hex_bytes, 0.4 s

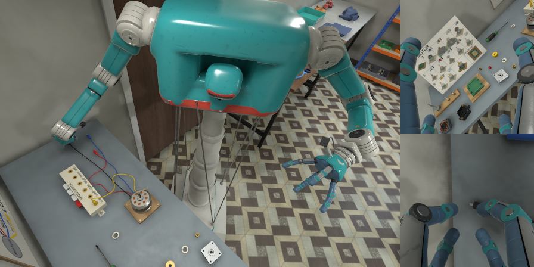R -594 846 652, -46 79 41, -3 45 -89, 34, tips 0 -24 123, 24 0 123, 0 24 123, -23 0 123. L 339 519 273, -80 37 -48, -56 -15 82, 126, tips 0 73 123, 73 0 123, 0 -73 123, -73 0 123. Base. Camera 896, 6 76 65, 100 -8 0

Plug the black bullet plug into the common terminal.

87985791D87376B7DCBA2800800800800800800800800800800800800800800800800800800000800800800800800800800800800800800800800800800
